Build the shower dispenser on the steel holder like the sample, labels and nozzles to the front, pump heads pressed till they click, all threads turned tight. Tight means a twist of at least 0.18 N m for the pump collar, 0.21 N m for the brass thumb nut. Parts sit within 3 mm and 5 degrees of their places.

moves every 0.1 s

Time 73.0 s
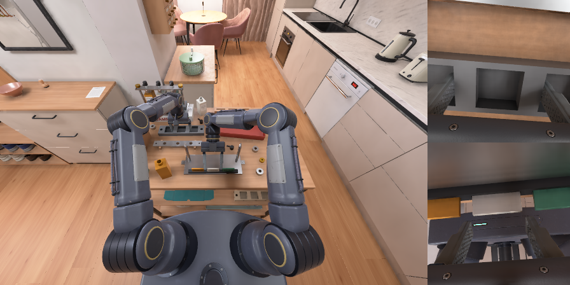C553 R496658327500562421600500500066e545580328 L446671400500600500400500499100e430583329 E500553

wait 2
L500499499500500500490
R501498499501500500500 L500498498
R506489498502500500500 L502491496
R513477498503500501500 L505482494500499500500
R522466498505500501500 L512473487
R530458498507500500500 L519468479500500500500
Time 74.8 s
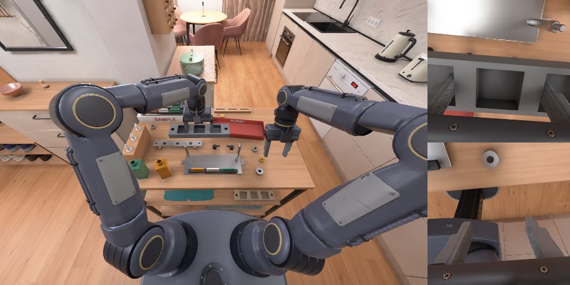C553 R561625326499594467600501500066e579541274 L481629362500600501400500499100e436547301 E500553

R563489499515500499500 L531482464
R562489499515500500500 L529491467
R556490499514500500500 L522498475
R549490500513500499500 L514501483
R538492500510500499500 L507501491
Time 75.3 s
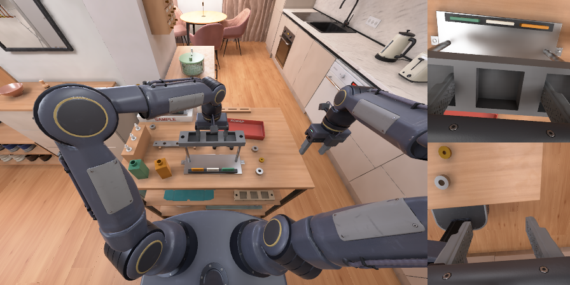C553 R594620326499600494600501499066e577538257 L495624346500600500400500499100e440543295 E500553

R526494499507500499500
R514497499504500499500 L499499499
hold
hold
hold
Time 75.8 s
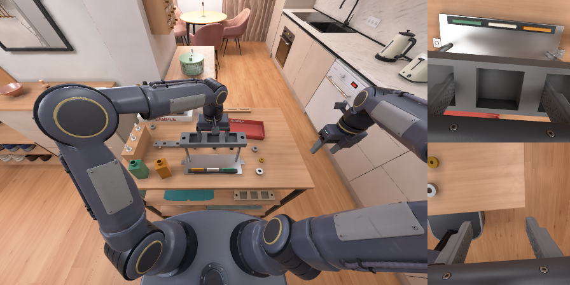C553 R601619326500600500600500500066e576537255 L496625346500600500400500499100e440543295 E500553

hold
hold
R497499499 L498498499
hold
R498499499
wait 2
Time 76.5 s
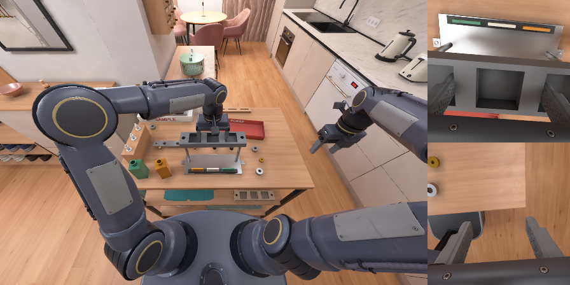C553 R601619326500600500600500500066e576537255 L495624346500600500400500499100e440543295 E500553

L499509498
L498519498500501500500
L498521499e499506509
L499518499
L500510498
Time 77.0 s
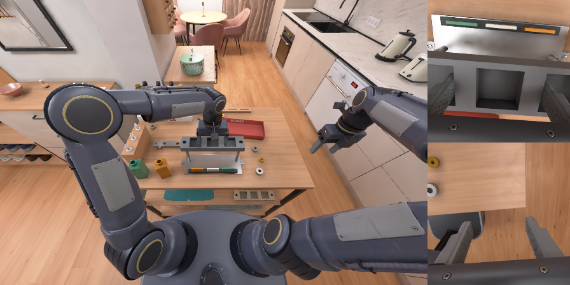C553 R601618326500600500600500500066e576537255 L495633346500600500400500500100e440545298 E500553

hold
L499499499
hold
hold
hold
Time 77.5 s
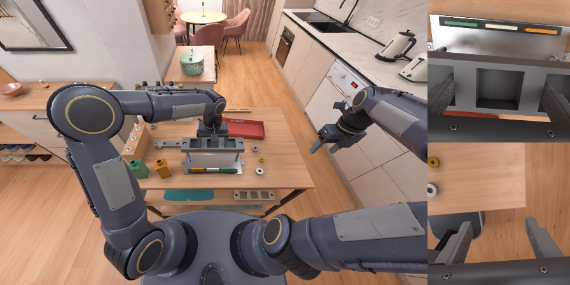C553 R601618326500600500600500500066e576537255 L495634346500600500400500500100e440545298 E500553

L499509499
L499520499
L499530498
L500535498
L499540499
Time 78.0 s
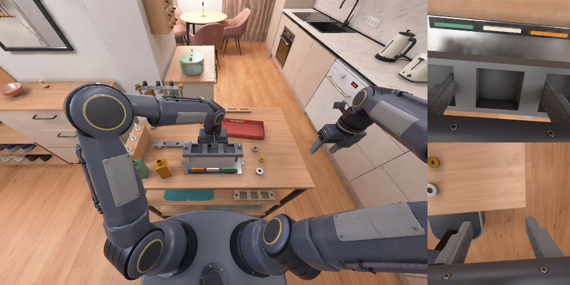C553 R601618326500600500600500500066e576537255 L495646346500600500400500500100e443548303 E500553

L499541499500500499500
L499537499
L499531499
L499525498
L499517499
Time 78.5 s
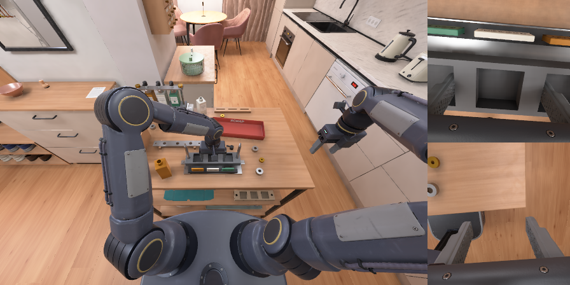C553 R601618326500600500600500500066e576537255 L495666345500600500400500500100e448555311 E500553

L500507499
L499501499
hold
hold
L499500499500500500511
hold
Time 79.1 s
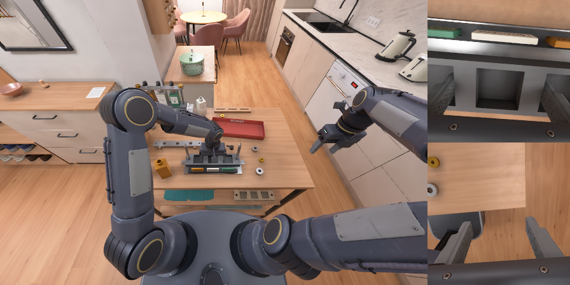C553 R601618326500600500600500500066e576537255 L495668346500600500400500500100e449555312 E500553

hold
hold
hold
hold
R489500508502499502506 L499487499
R478501518504497503500 L498475497500503500500
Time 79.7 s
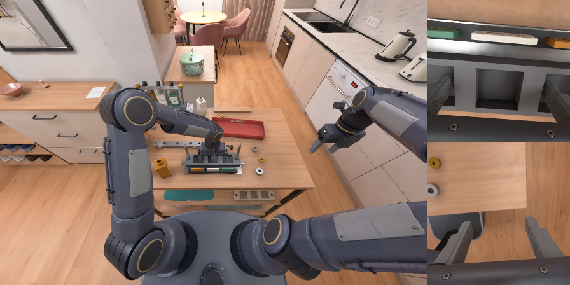C553 R599619327499600501600501500066e576537255 L495666345500600500400500500110e448555311 E500553

R468501527507496504500 L491471487500515499500
R460502534509495504500 L482474474500528499500
R455502539510494505500 L475476467500538500500
R453502542510493505500 L473478467500543500462
R452502543511494505500 L471481470500546500500
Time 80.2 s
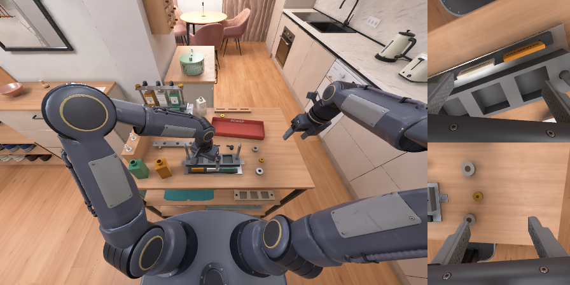C553 R578620347490598516599508511072e579539263 L486652333501600500415501553110e433546298 E500553

R452502542511494505500 L470483473500545501500
R452503542511494505500 L468483477500545501500
R451503543512494505500 L467484482500546500500
R452504543512494504500 L466484487499546500500
R452504543512494504500 L465484492500546500500
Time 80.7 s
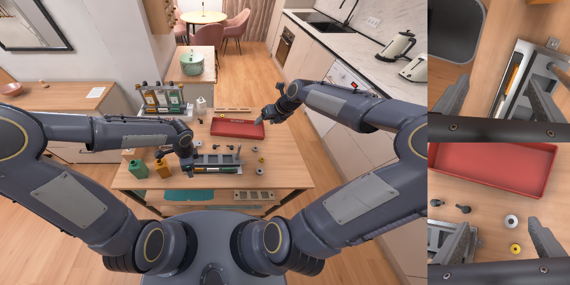C553 R552622371479592534596513525072e579543279 L468643322501600500485500599072e418541280 E500553

R453504543512494504500 L464485497500546500500
R453504543512495504500 L462485500500546501500
R453505542513495503500 L462486505500546501500
R453505542513495503500 L462488509500545500500
R453504543513495503500 L462492512500543500500
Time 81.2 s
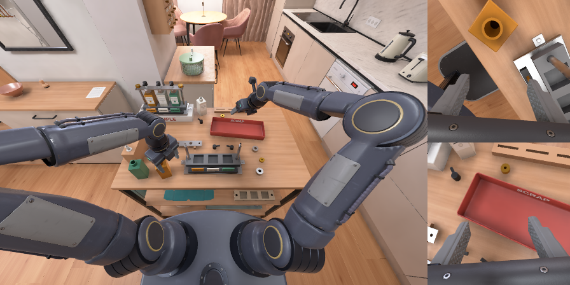C553 R526625395469581550592513537072e573550298 L448636324501600500565500576072e413539264 E500553

R454504543513495503500 L466496512500538500500
R454505543513495503500 L474499511500529500500
R454505543513496502500 L481500508501521500500
R454506543513496502500 L490500504501512501500
R456506540513496502500
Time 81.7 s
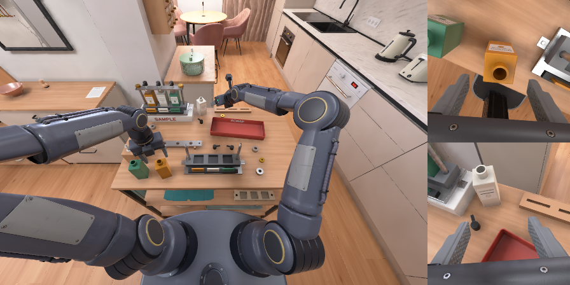C553 R500629419460566563588507548072e560563317 L435635329501600500593500537072e412539263 E500553

R460509537512497502500
R465511533511497501500
R474511525509498501500
R483509517507499501500
R493504509
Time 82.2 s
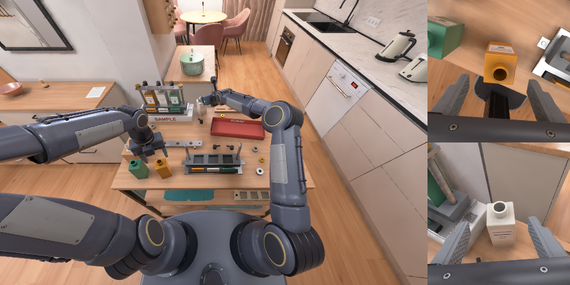C553 R483634434455553572585501553072e547578328 L435635329500600500593500536072e413539263 E500553

R499501502
hold
hold
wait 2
R502499499
R503499499 L502499499
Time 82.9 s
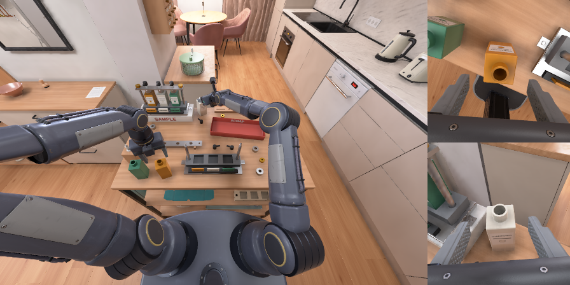C553 R483635435455553572585500553072e546579328 L435635329500600500593500536072e412539263 E500553

hold
hold
hold
R497506505
R493514511
